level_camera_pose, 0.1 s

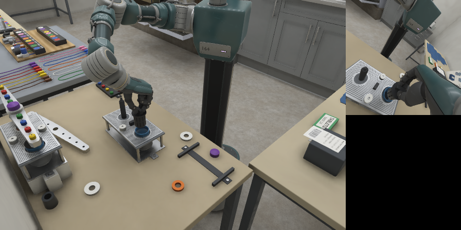R -114 481 673, 0 100 1, 77 -1 64, 7, tips 15 35 124, 24 57 126, 7 57 125, -10 43 56, -22 42 51. Base. Camera 1458, -1 60 80, 100 1 0
R471620418500600501577499564007t500500500i500500500m500500500r500500500l500500500 B500500500

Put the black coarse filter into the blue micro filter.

R471623418500600500576500565000t501511496i499494498m499495498l501499500
